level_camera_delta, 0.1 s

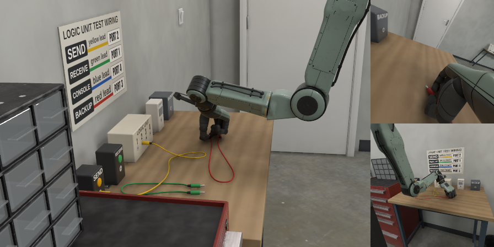R 66 581 1475, -12 99 10, 63 0 77, 3, tips 23 39 127, 25 70 129, 8 52 87, -13 48 78. Base. Camera 1438, -1 33 94, 100 4 0

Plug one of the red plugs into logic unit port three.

R500499500500500500497t500505499i500495498m500500496r500500497 B500500500
